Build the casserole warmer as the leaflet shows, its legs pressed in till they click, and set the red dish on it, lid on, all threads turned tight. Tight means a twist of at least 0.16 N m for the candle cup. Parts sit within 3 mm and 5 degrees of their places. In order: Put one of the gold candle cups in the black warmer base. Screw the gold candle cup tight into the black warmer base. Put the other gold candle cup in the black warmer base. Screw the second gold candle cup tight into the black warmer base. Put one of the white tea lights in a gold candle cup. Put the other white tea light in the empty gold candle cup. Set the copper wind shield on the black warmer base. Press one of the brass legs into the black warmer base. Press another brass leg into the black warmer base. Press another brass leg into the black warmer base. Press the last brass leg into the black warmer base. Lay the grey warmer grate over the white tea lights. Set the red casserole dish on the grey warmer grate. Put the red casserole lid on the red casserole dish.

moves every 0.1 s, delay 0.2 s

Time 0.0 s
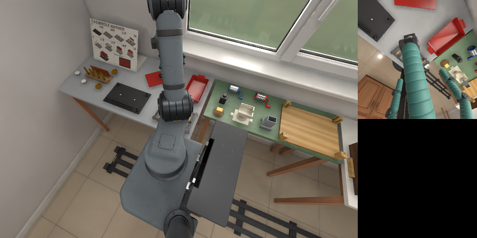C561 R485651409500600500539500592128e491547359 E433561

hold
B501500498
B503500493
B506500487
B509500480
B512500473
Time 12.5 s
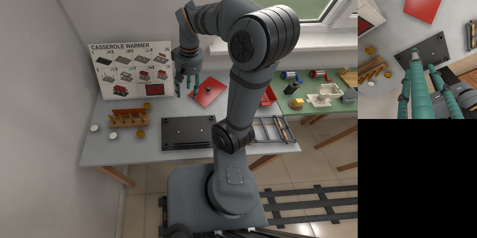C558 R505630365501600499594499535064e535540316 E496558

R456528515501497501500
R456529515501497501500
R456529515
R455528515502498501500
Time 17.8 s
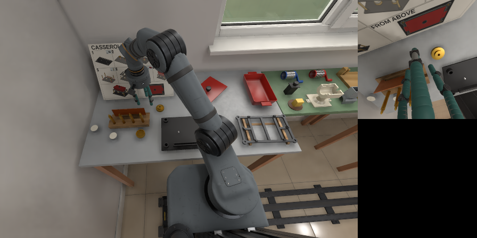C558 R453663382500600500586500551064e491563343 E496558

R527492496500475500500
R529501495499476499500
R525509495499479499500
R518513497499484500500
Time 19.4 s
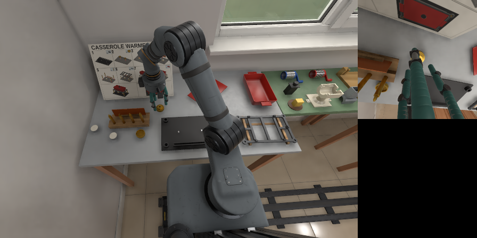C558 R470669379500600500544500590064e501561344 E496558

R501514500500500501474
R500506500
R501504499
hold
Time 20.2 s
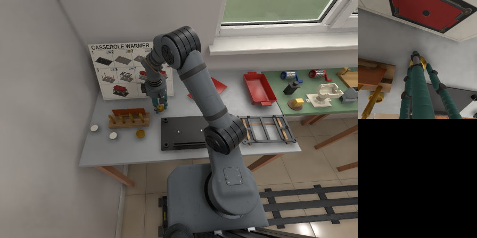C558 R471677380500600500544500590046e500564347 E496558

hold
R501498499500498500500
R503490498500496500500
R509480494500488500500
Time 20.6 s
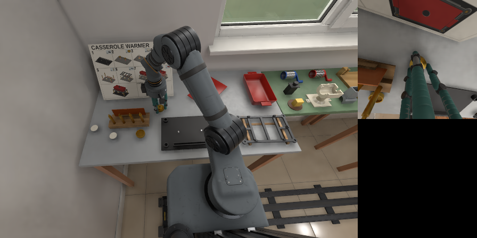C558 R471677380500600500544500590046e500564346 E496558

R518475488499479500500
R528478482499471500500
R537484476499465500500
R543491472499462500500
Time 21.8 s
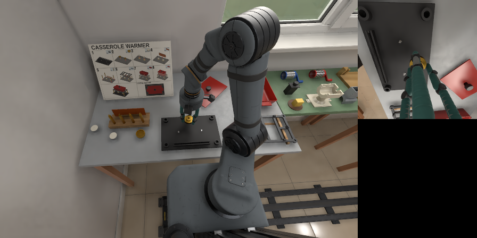C558 R515666350499600500420499559046e538544323 E496558

R521504486499482500500e518502491
R514505491499489500500
R507505495500494500500
R503504498
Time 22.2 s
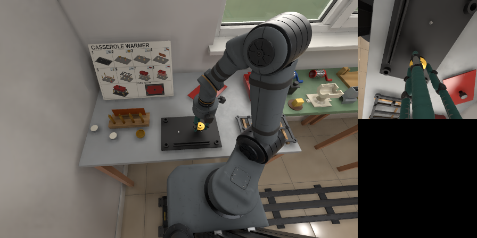C558 R527669343500600500405500530046e546545319 E496558

R500503500
hold
hold
hold
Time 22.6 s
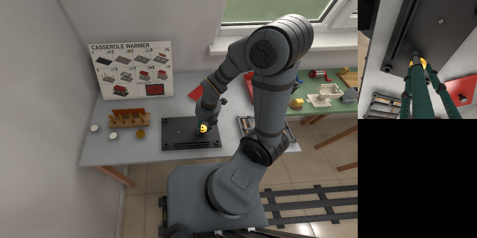C558 R528670342500600500404500527046e546545319 E496558

R500500500
R500503501
R500506501
R500507501
R501506500500501500500
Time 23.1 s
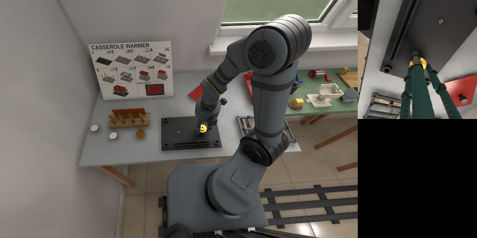C558 R528671342500600500404500527046e545546321 E496558

R500504500500505500500
R500502499500511500500
R500501500500522500500
R500501500500533500500
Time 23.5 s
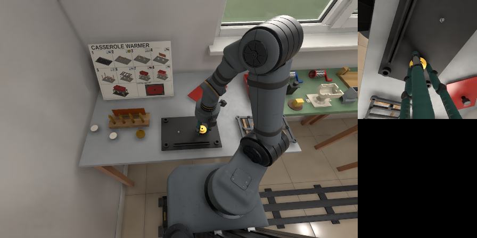C558 R528674343500600500405500531046e544547322 E496558

R500502500500541500500
R500502500500547500500
R500502500500550500500
R500502500500550500500
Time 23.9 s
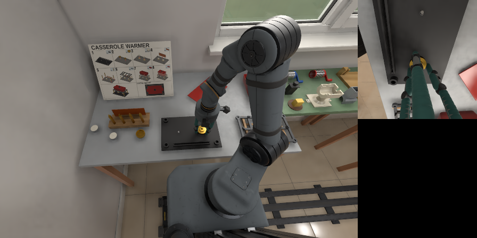C558 R528675343500600500429500570046e543547323 E496558

R501502499500551500500
R500502500500551501500
R501501500499540500500
R500501499500526500500
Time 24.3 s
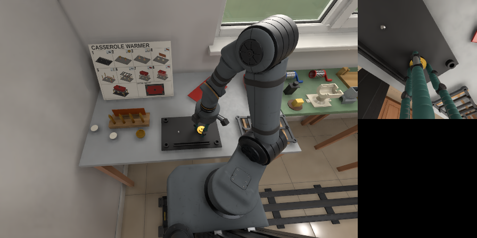C558 R528675343500600500497500600046e543547324 E496558

R500501498500519500500
R500501500500517500500
R500501501500517500500
R500502501500516500500
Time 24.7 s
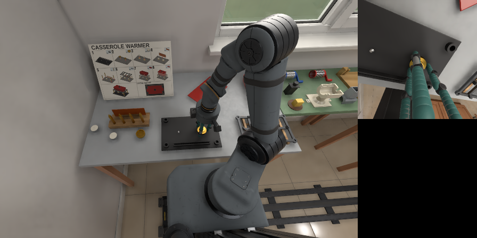C558 R528675343500600500546500589046e542547324 E496558

R500501500500521500500
R500501500500535500500
R500502500500546500500
R499502500499550500500
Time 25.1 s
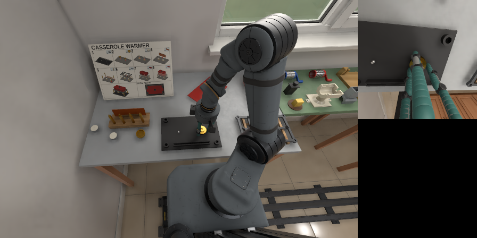C558 R528675343500600500572500570046e542547324 E496558

R500501499500551500500
R501501499500551500500
R500501501500548500500
R499501501500536500500
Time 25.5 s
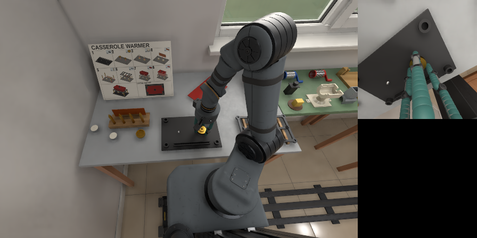C558 R528675342500600500599500511046e542546324 E496558

R500501500500524500500
R501501499500518500500
R501501499500516500500
R500501500500516500500
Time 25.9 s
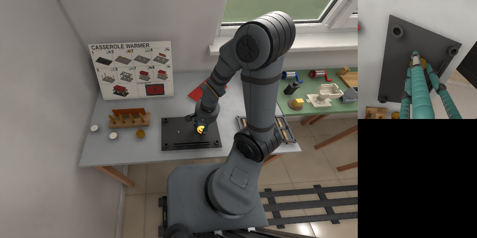C558 R528675343500600500588500453046e541546325 E496558

R500501500500517500500
R500501500500526500500
R500501500500539500500
R500502501500548500500
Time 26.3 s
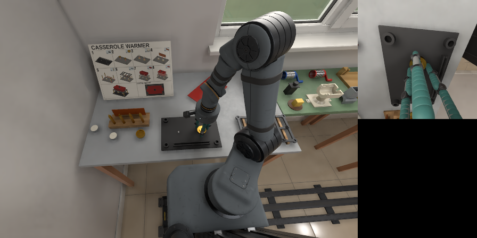C558 R528675343500600500572500431046e541546325 E496558

R500502500499551500500
R500501500500551500500
R500501499500551500500
R500501500499549500500
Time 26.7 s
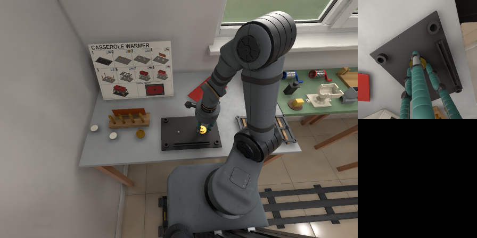C558 R528675343500600500519500402046e541546325 E496558

R498501500500544500500
R500501499500535500500
R500501500500518500500
hold
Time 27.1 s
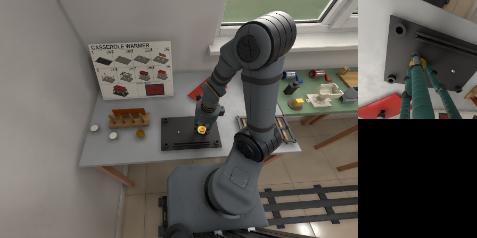C558 R528675343500600500443500418046e541546325 E496558

hold
R500500500500500500500
hold
hold
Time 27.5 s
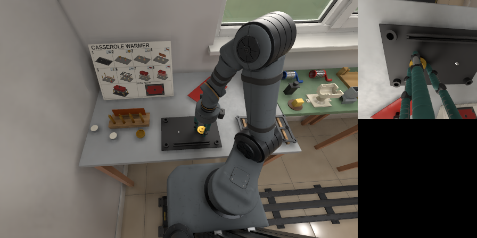C558 R528675343500600500435500424046e541546325 E496558

hold
R500500500500500500510
R500501500
R500501500500498500500
R500501500499484500500e505503497
R500501500500468500500e510506491
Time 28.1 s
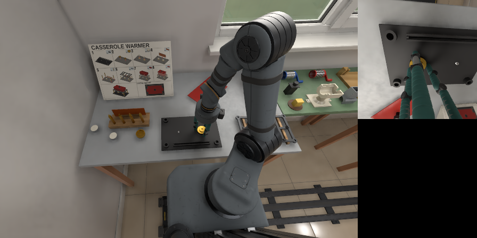C558 R528675343500600500435500424053e541546325 E496558

R500501499500455500500e512508488
R500501499499448500500
R501501499499444500500e505504497
R500501500499444500500
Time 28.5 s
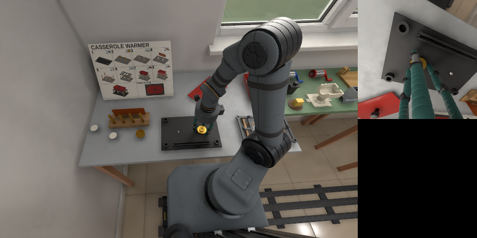C558 R528675343500600501472501404056e544548321 E496558

R501501499499445500500
R499501500500444501500
R499501500500444501500e503502499
R498501501500444500500
